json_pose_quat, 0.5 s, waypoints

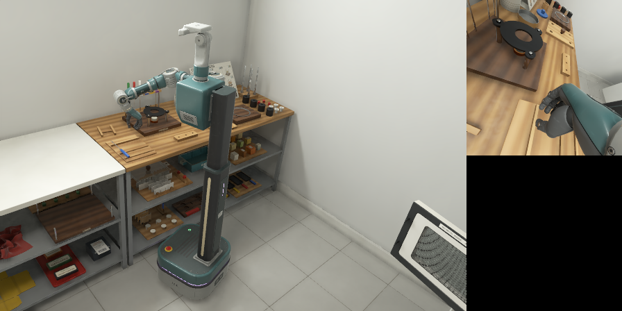R 550 -37 903, 16 10 -98, -52 -84 -18, 19, tips 15 30 125, 21 64 126, 4 64 126, -12 64 122, -27 66 109. Base. Camera -950 1512 2037, 39 -76 -52, -85 -51 11
{"arm": {"position": [0.550, -0.037, 0.903], "rotation": [0.073, -0.956, 0.276, -0.065], "gripper": 0.019, "thumb": [0.015, 0.030, 0.125], "index": [0.021, 0.064, 0.126], "middle": [0.004, 0.064, 0.126], "ring": [-0.012, 0.064, 0.122], "little": [-0.027, 0.066, 0.109]}, "base": [0.000, 0.000, 0.000]}

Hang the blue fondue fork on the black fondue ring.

{"arm": {"position": [0.547, -0.034, 0.905], "rotation": [0.072, -0.956, 0.276, -0.067], "middle": [0.004, 0.063, 0.126], "little": [-0.027, 0.065, 0.109]}, "base": [-0.071, 0.021, 0.198]}
